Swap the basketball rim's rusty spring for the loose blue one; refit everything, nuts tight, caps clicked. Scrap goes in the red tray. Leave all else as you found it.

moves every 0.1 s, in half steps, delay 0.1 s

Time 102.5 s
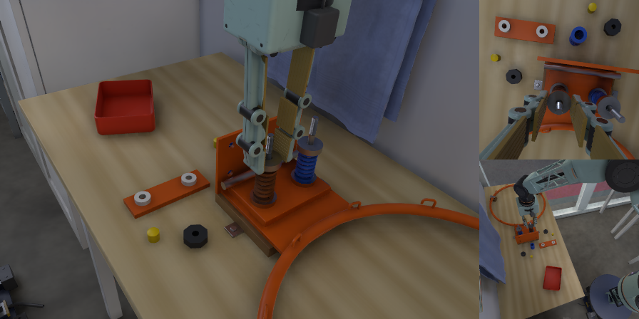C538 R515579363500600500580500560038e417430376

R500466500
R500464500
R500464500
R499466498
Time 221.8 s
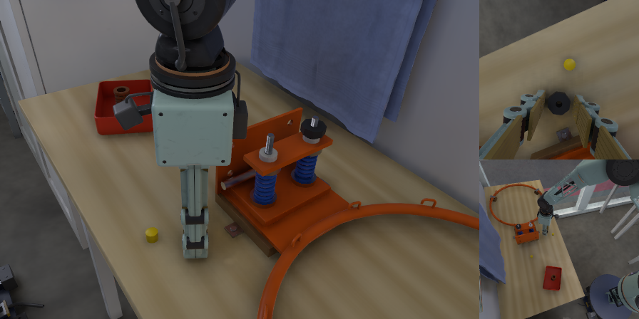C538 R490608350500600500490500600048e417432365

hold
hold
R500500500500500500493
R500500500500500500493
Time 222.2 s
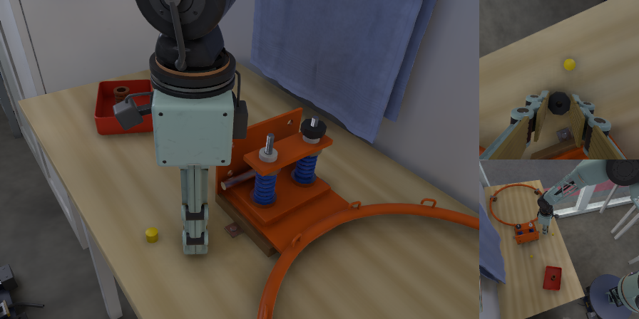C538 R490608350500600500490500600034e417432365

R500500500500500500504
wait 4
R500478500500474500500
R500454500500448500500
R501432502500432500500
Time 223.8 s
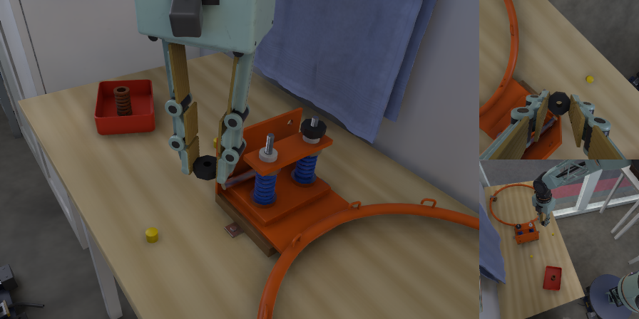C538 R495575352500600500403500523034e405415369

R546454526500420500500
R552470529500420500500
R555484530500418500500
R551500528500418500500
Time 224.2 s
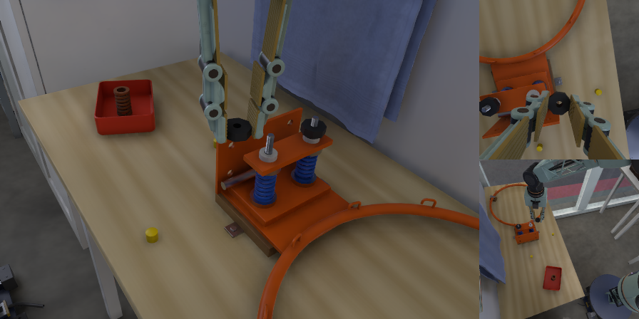C538 R505564358499600500407500463034e407416373

R542512524501420497500
R531516517502420496500
R518514510502426496500
R509510504501454497500
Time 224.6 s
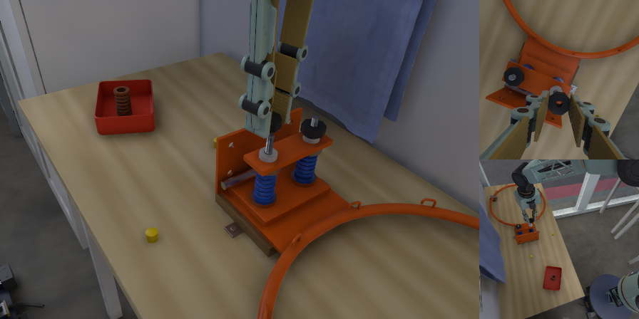C538 R514565363499600500445499416034e413423376

hold
R499500498500498500500
hold
R500500500
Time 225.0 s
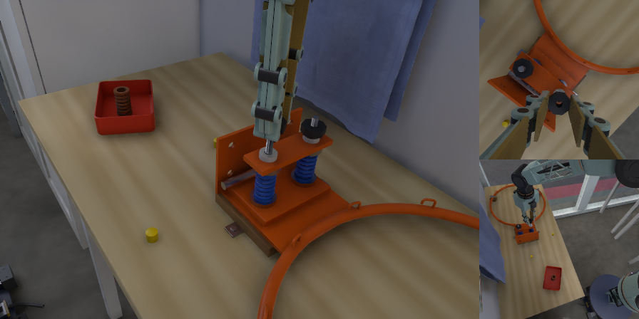C538 R515566363500600500464500407034e413423376

hold
R500504500
R500510500
R500512500
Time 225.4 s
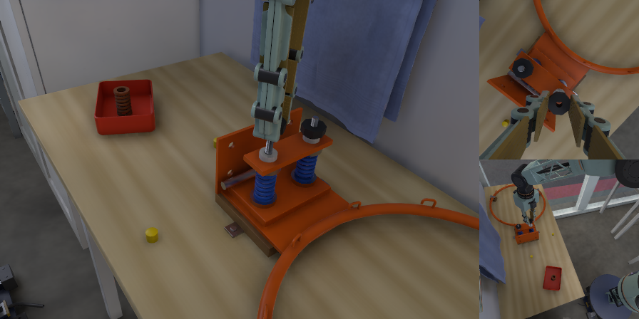C538 R515567363500600500463500407034e413424376

R500512500
R500510500
R500512500
R500510500
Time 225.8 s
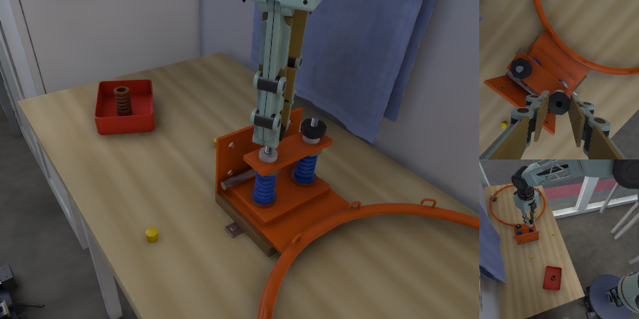C538 R515569363500600500463500407034e414425376

R500510500
R500510500
R500512500
R500512500
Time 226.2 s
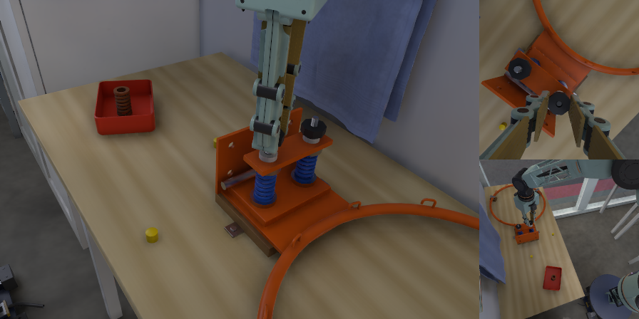C538 R515572363500600500463500407034e415426376

R500510500
R500508500
R500508500
R500506500
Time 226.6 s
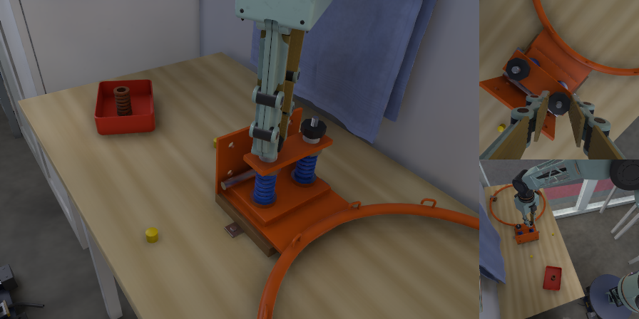C538 R515574363500600500463500407034e415427376

hold
hold
R500504500500534500500
R500504500500568500500
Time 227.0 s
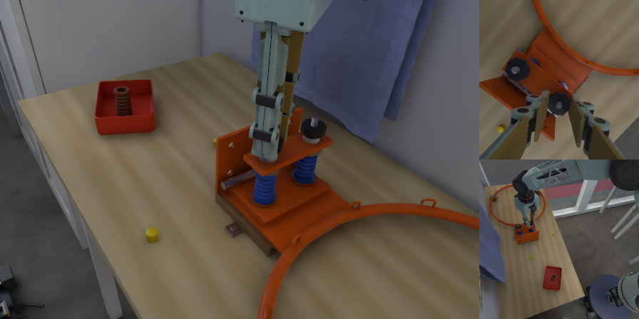C538 R515574363500600500461500408034e416427376

R500504500500582500500
R500504500500582500500
R500504500500582500500
R500504500500582500500
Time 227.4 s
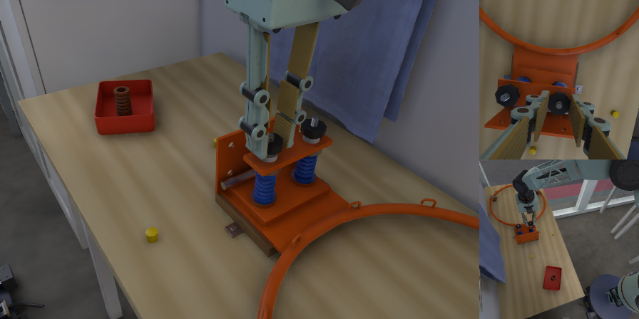C538 R515574363500600500416500446034e416427376

R500504500500582500500
R500504500500582500500
R500504500500582500500
R500504500500582500500
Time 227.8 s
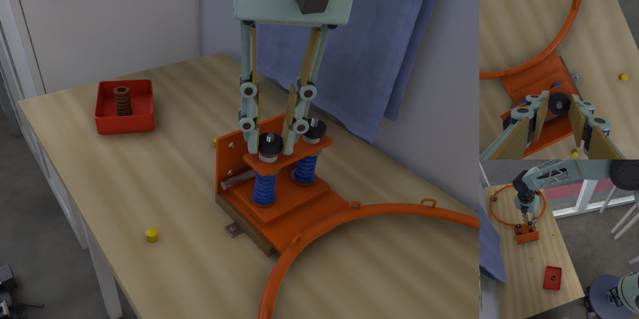C538 R515574363500600500400500505034e416427376

R500504500500582500500
R500504500500582500500
R500504500500582500500
R500504500500582500500
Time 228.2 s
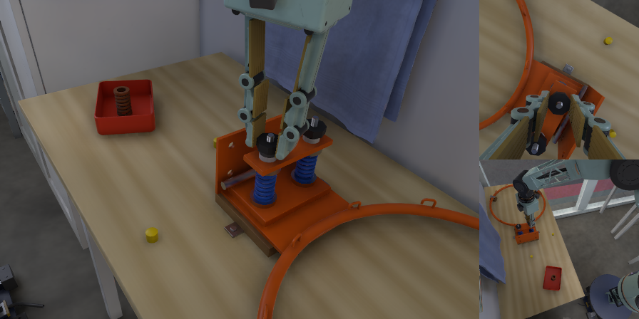C538 R515574363500600500421500561034e416427376

R500504500500582500500
R500504500500582500500
R500504500500582500500
R500504500500584500500
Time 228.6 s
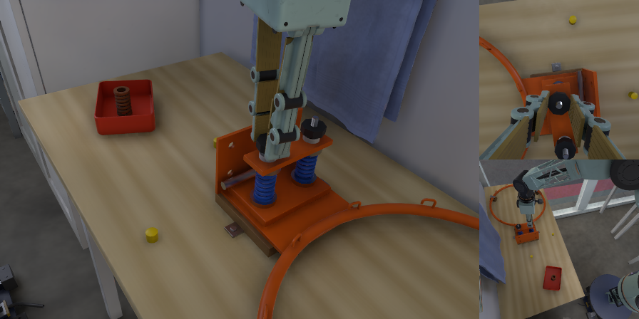C538 R515574363500600500470500595034e415427376

R500504500500582500500
R500504500501582502500
R500504500501582502500
R500504500500582500500
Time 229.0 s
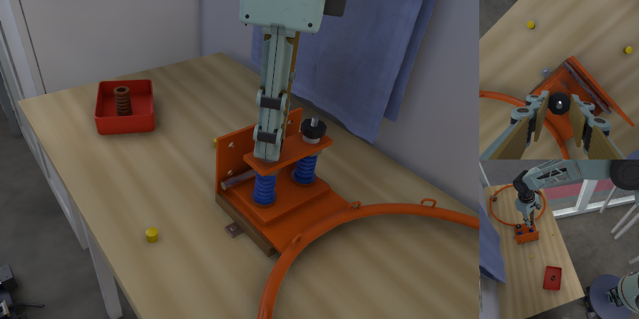C538 R515574363500600500531500595034e416427376

R500504500500582500500
R500504500501584502500
R500504500501582502500
R500504500501582502500
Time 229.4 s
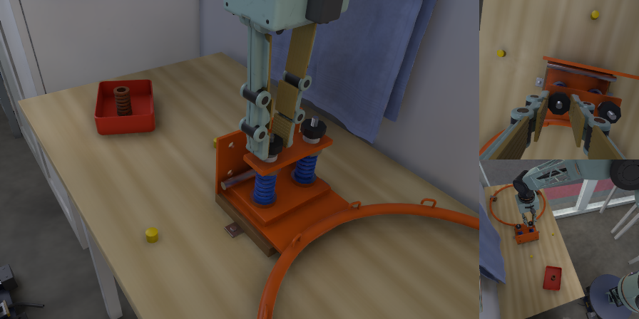C538 R515574363500600500580500559034e415427376

R500504500501582502500
R500504500501582502500
R500504500501582502500
R500504500501582502500
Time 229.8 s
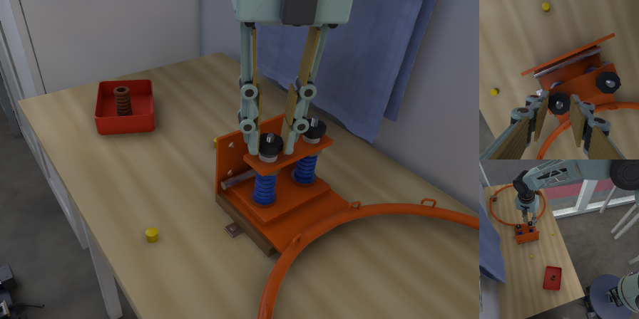C538 R515574363500600500600500503034e415427376

R500504500501582502500
R500504500501582502500
R500504500501582502500
R500504500501582502500
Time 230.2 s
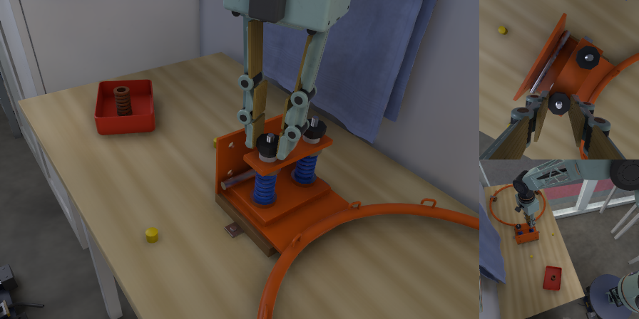C538 R515574363500600500583500444034e415427376

R500504500501580502500
R500504500501582502500
R500504500500582500500
R500504500500576500500
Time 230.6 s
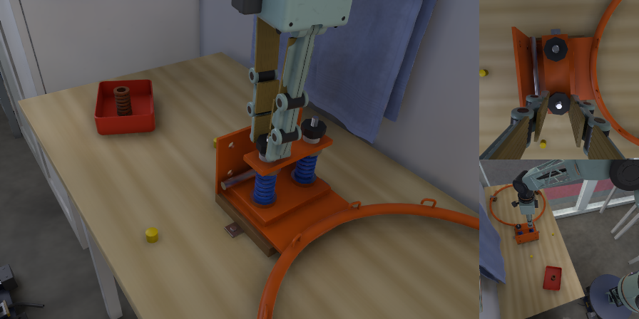C538 R515574363500600500536500407034e416427376

R500504500503548501500
hold
hold
R500502500500500500513
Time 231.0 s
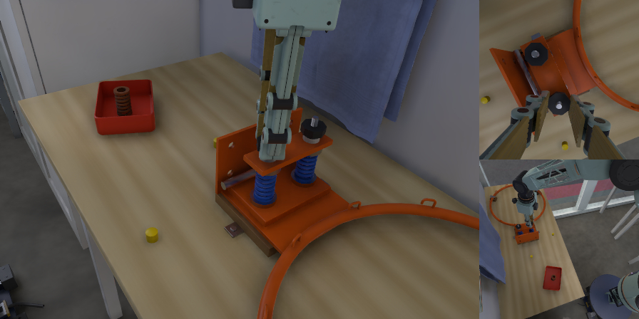C538 R515574363500600500508500400034e416427376

R500500500500494500500
R500500500503466501500
R500500500502436499500
R500500500500422500500
